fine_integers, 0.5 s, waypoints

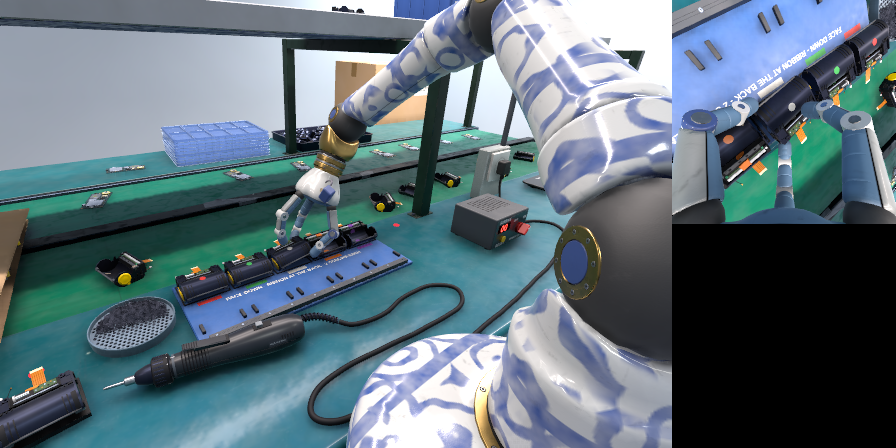R 571 -57 50, 1 48 -88, 88 42 24, 59, tips 0 -41 146, 27 16 145, -35 21 147. Base. Camera 41 283 399, 69 -57 -44, -63 -78 3
57055,-5687,4959,-14441,-24349,-6220,5935,0,-4112,14642,2672,1560,14508,-3488,2147,14654,0,0,0

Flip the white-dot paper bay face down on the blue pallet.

57074,-5731,4311,-14095,-23380,-7703,4433,0,-3501,14535,2660,1564,14514,-2940,1338,14477,13,-4,-1
